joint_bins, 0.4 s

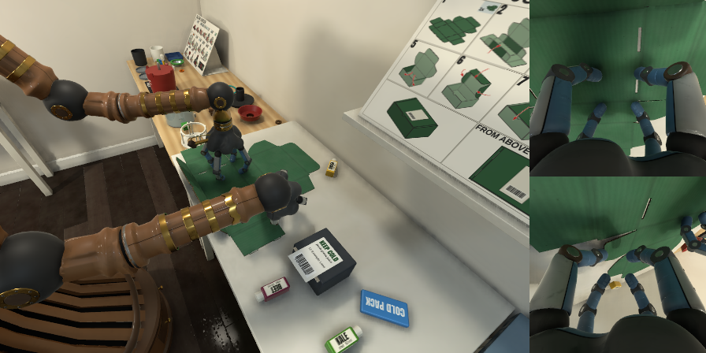R joints 15 17 -13 78 36 -70 -57, 786 -164 51, 43 49 -76, 50 58 65, 53, tips 0 -38 180, 35 0 179, 0 35 179, -35 0 179. L joints -2 25 -21 72 9 -96 -23, 697 71 20, 0 0 -100, -71 70 0, 85, tips 0 52 178, 50 -1 177, -4 -52 177, -52 1 178. Torso joints 511. Base. Camera 478 -598 651, 35 62 -70, 88 -47 3

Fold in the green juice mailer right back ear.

136 131 128 126 164 120 128 62 128 130 127 128 128 128 128 128 128 128 128 128 128 128 128 127 128 128 128 115 128 128 128 128 128 128 128 128 128 128 128 128 128 128 128 128
